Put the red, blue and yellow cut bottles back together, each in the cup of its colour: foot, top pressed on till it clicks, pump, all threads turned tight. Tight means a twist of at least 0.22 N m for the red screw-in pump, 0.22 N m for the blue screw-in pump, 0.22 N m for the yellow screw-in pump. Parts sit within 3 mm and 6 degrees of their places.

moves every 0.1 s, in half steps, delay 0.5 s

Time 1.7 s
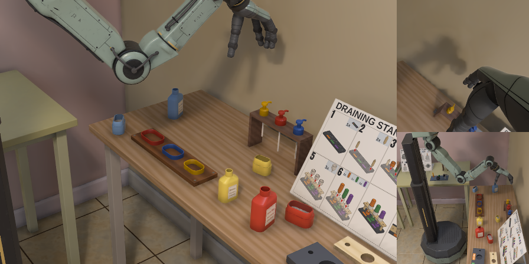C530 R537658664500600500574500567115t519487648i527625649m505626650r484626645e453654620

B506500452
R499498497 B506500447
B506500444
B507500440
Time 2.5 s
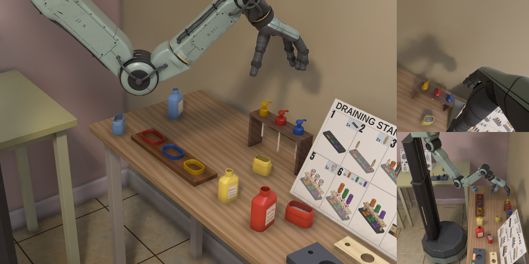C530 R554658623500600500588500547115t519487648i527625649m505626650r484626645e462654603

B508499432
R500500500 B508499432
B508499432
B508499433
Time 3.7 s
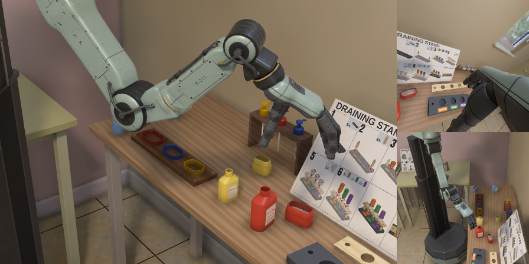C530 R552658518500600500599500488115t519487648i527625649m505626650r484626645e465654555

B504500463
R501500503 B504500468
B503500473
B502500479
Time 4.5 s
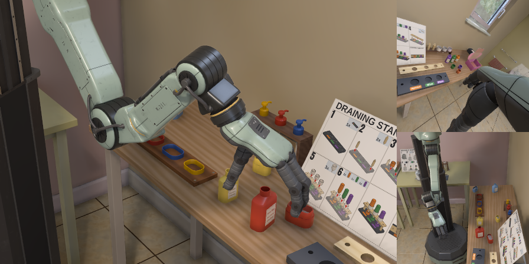C530 R531658475500600500592500461115t519487648i527625649m505626650r484626645e456654533

hold
hold
Ri501500500m501500500r500488501
Ri502500500m502500500r500451492
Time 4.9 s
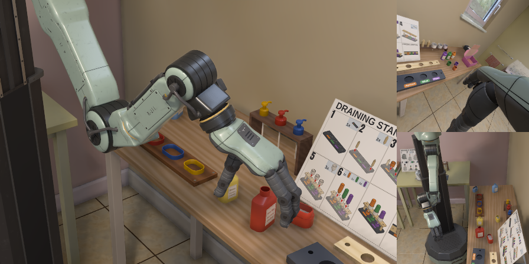C530 R527658470500600500591500458115t519487648i527625649m505626650r484626645e454654530

Ri503500500m502500500r502430465
Rm502500500r503441438
Rr504473445
hold
Rr500500491
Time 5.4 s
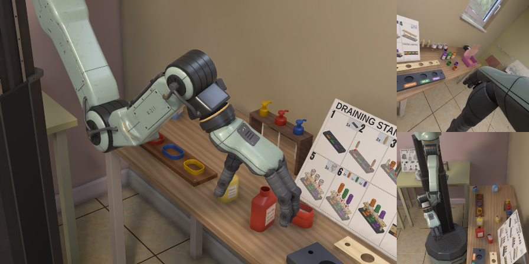C530 R527658470500600500591500458115t519487648i527625649m505626650r484623646e454654530

Ri500499500
R503504508t500504501i500494501m500496500
R507510517t500507501i500491501m500493500
R515520535500494500500t500510501i500489500m500490500
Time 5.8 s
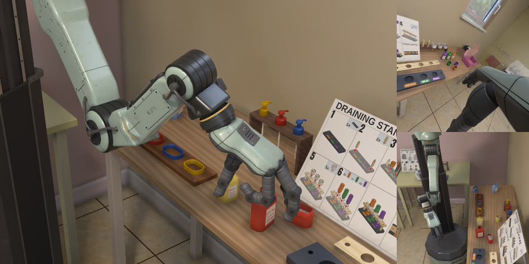C530 R527658470500600500591500458115t519487647i530625649m508626650r487548589e454654530

R525530556500488500500t500510500i500489500m500489500
R533538571500480500500t500510500i500490500m500489500
R535544579500472500500t500510500i500490500m500489500
R536544582500466500500t500511500i500490500m500489500
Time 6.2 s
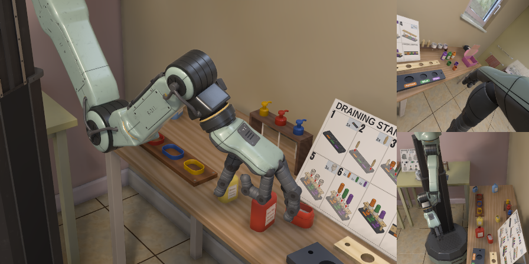C530 R527658471500600500591500458115t520488648i530623650m508625650r487548580e454654530

R537546585501464498500t500511500i501496500m500489500
R538546583501466498500t500509500i501496500m500495500
R536546582502466501500t500503500i500496500m500495500
R536544582502464501500t500498500i499500500m500499500
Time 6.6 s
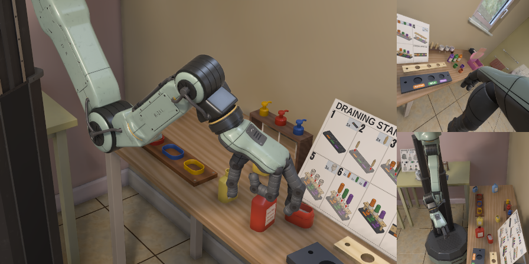C530 R533665484500600500595500469087t520502649i530607650m508610650r487548580e454659539

R538546583501464498500t500507499i499496499m500495499r500500499
R536546582501464498500t500501500i500499500m500499500r499500500
R535546584501466498500t500503500i500498500m500498500r499500500
R536546582500466500500t500499500i501500500m500501500r500500501
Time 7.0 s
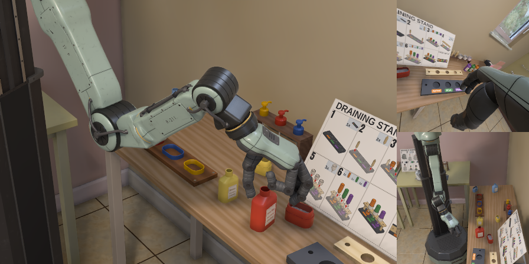C530 R541674500500600499600500492067t520514649i531600650m508599650r487548580e454662545

R536546582500464500500
R536546582503464499500
R536548582503466499500
R535550579501466498500
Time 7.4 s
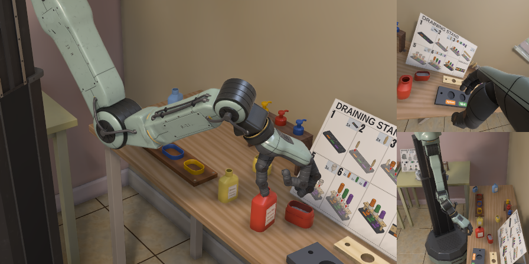C530 R549685519500600500598500519059t520518648i530596650m508595649r487548579e455664551

R534552577501464498500
R534554577501466498500
R535556575500466500500
R532558569500472500500
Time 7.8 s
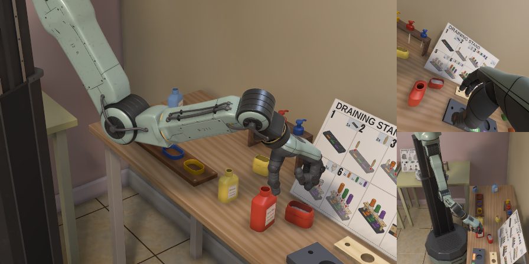C530 R557695537499600500589501545060t520517648i531596650m508596649r487548580e459663556

R527556557501480498500
R515548540501488498500
R508534520
R503520506
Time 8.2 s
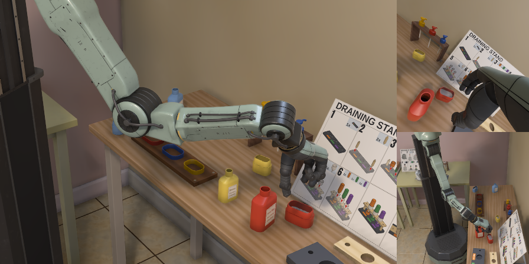C530 R565707555500600500574500567060t520517648i531596650m508596649r487548580e466660560

hold
R501500498
hold
hold
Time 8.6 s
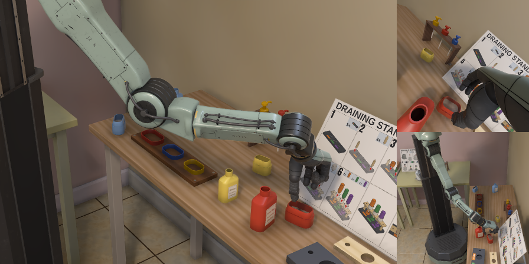C530 R570719568499600500561501579060t520517648i531596650m508596649r487548580e473656564

hold
hold
R501500498
hold
hold
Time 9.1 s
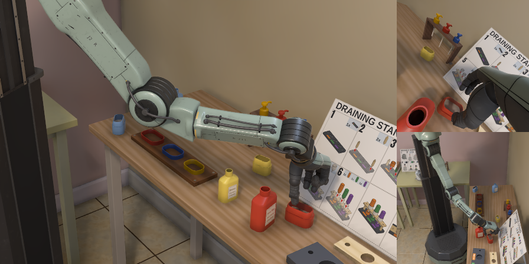C530 R571722569500600500562500579060t520517648i531596650m508596649r487548580e474655564

hold
R498506499
R498516499500498500500
R498532499
R498544499
R498550499
R500548500
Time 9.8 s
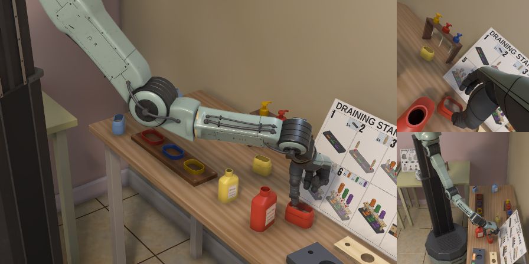C530 R571722569500600500562500579060t520517648i531596650m508596649r487548580e474655564

R500536500
R500522500
hold
hold
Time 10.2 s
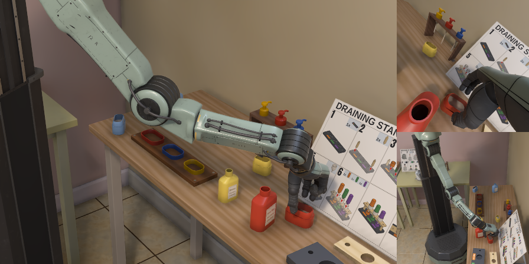C530 R570730568499600500561500579060t520517648i531596650m508596649r487548580e475654563

hold
hold
Rt500503500i500496500m500497500
Rt500505500i500495500m500496500
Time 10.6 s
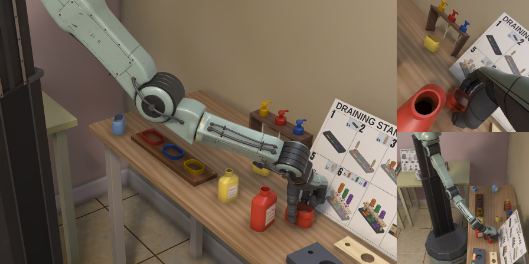C530 R570737568499600500561500579060t520517648i531596650m508596649r487548580e478652562

Rm500496500
Rt500504500i500496500m500496500
Rt500503500i500496500m500496500
Rt500503500i500496500m500496500
Rt499503500i500496500m500496500
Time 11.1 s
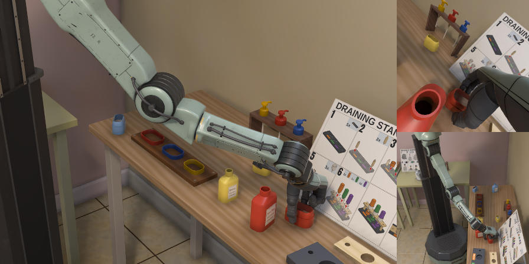C530 R570737568500600500561500579057t520518648i531594650m508595649r487548580e478652563

Rt499504500i500496500m500496500
Ri500496500m500496500
Rt501500500i500501500m500501500
Rt501508499i499498500m500498500r500500498
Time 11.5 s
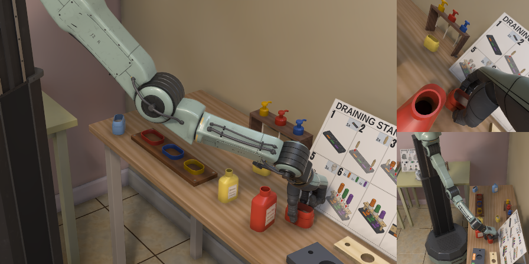C530 R570737568500600500561500579047t520523648i531588650m508589649r487548580e478652562

Rt502516497i499494499m500494498r500500496
Rt501520496i499490498m500491497
Rm500491497r500500496
R500494500t501519496i499488498m500489497r500500497
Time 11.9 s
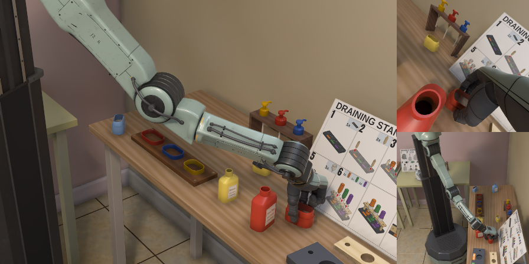C530 R570737568500600500561500579042t519524649i531585650m508586650r487548580e478652563

R500482500r500500497
R500458500i499489498r500501497
R500430500t502520496m499491498r500501497
R495414504500502500500
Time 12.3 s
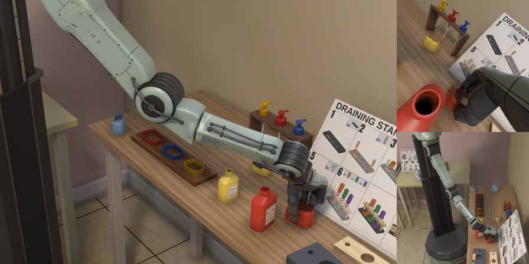C530 R570737568500600500561500579040t520527648i531585650m508586649r487549576e478652562

R487412511500504500500r500501497
R477420522500504500500
R459440540502504501500
R444462554501504503500r500501498
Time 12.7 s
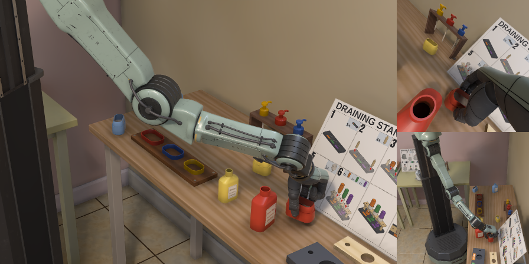C530 R570730568500600500561500579040t519526649i531584650m508585649r487549572e476654563

R434476565501504503500
R426486572502504501500
R420496575500504500500
R420502575499504502500
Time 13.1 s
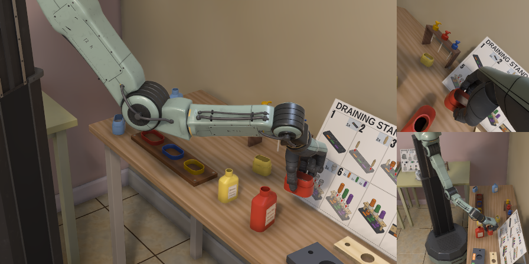C530 R567712572501600500563500578040t519526649i531584650m508585650r486550569e469659566

R422506576501506503500
R422508576502506501500
R423510575502504501500
R423512575502504501500
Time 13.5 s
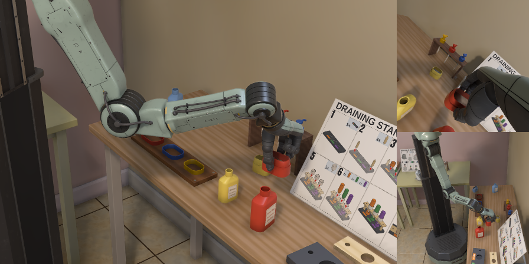C530 R552707586501600500566499575040t519526649i531584650m508585650r486551567e455668573

R424516573502504501500
R424516573502506501500
R423516575
R423518575502504501500
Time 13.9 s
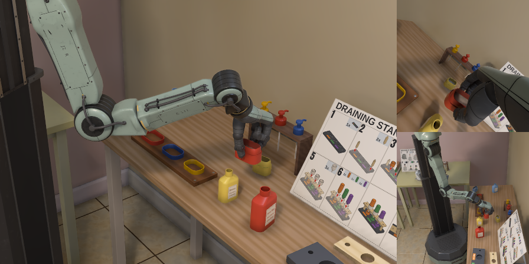C530 R532709605501600500569500572040t519526649i531584650m508585650r486551567e432676580

R422518572502506501500
R422518572500506500500
R424516571500504500500
R427516570502504501500
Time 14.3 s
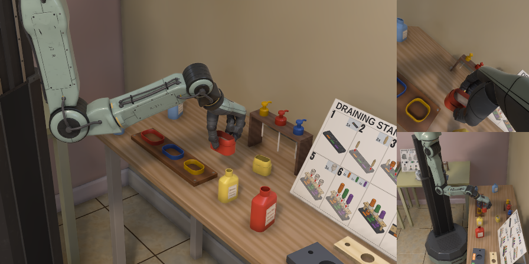C530 R515712622500600500572500569040t519526649i531584650m508585650r486551567e415678581

R428516568502504501500
R432516566502504501500
R433516564502504501500
R435514563502504501500
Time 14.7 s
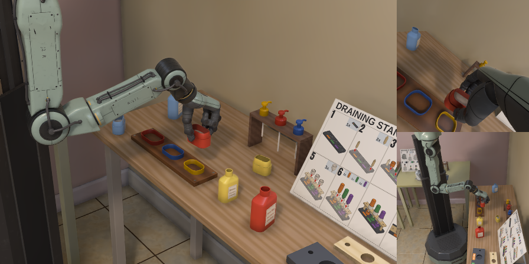C530 R499715636501600499575500566040t519526649i531584650m508585650r486551567e405678578

R434514562502504501500
R434516562
R440514559
R454510544501500503500
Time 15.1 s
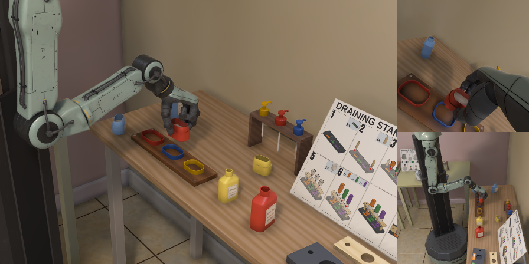C530 R484719651501600499577500563040t519526649i531584650m508585650r486551567e401677571

R473504526
R487502511
hold
hold
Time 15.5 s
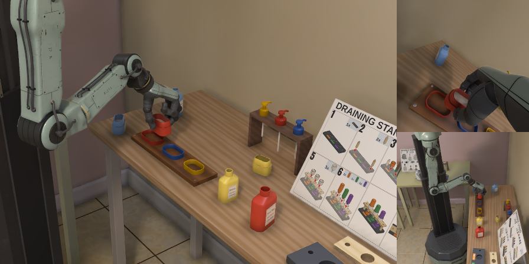C530 R468723666501600500579500562040t519526649i531584650m508585650r486551567e406677569

hold
hold
hold
R502500501
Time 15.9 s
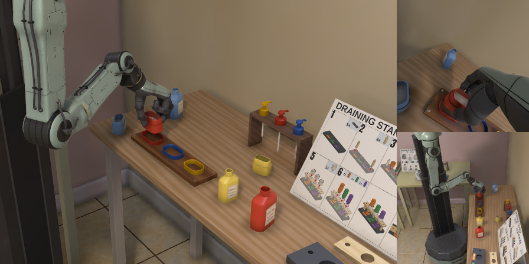C530 R464723670500600500579500561040t519526649i531584650m508585650r486551567e407677570

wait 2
R500500500
R500508500
R499518497500502500500
R499526497
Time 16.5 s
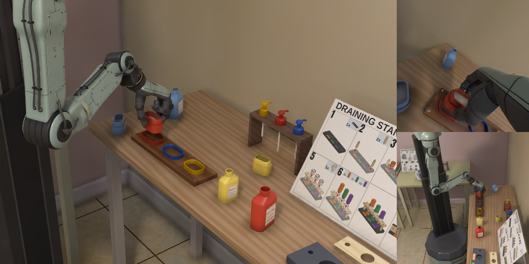C530 R464723670500600500579500562040t519526649i531584650m508585650r486551567e407677570

R499528497
R499524497
R498522499
R500518500
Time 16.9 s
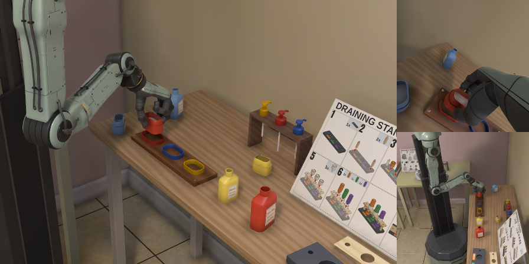C530 R464725670500600500579500561040t519526649i531584650m508585650r486551567e407677570

R500514500
R500508500
hold
R500502500
